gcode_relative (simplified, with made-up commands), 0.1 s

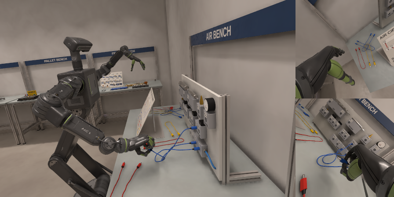R 472 -477 101, 60 13 -79, 69 43 58, 2, tips 17 34 106, 18 57 108, 7 45 63, -10 43 56, -22 42 51. L 404 447 412, -1 0 -100, -100 1 1, 96, tips 15 12 123, 21 -106 124, 4 -106 125, -13 -107 122, -28 -104 102. Base. Camera 489 -1225 554, -1 97 -25, 99 -2 -11

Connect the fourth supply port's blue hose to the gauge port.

T1 G91 G1 X11.8 Y-8.4 Z7.7 A0.7 B-2.3 C-3.6 S0.0
